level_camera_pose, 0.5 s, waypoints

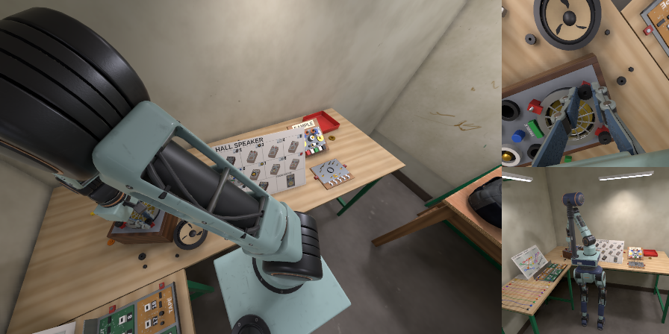R -376 593 217, 0 100 0, -7 0 -100, 23. Base. Head -24 52. Camera 1548, 0 79 61, 100 0 0
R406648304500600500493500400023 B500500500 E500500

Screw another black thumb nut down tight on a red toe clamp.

R405648305499600501494501400033
